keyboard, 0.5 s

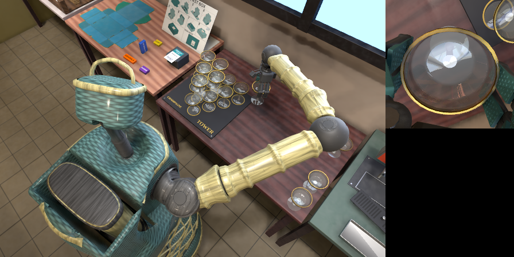R 328 1031 882, -1 100 0, 5 0 100, 90. Base. Camera 1279, -3 85 53, 100 3 0

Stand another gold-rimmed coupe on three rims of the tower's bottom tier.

> a86 r20 w84 e8 x10
